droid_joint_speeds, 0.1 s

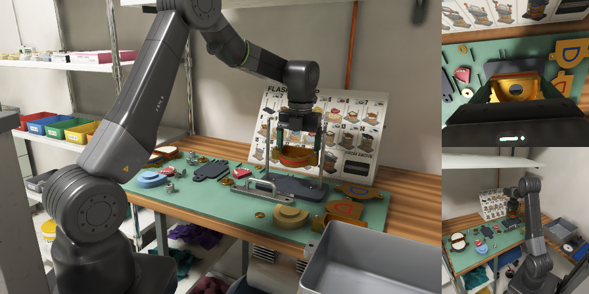R joints 35 44 65 0 71 -16, 507 -390 118, 0 0 -100, -33 -95 0, 96. Torso joints 482. Base. Camera -401 -358 448, 92 20 -33, 20 -98 -2

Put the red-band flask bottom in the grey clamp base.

[0.00, 0.21, 0.15, 0.00, -0.35, 0.00, 0.22, 0.001, 0.000, 0.000, 0.00]
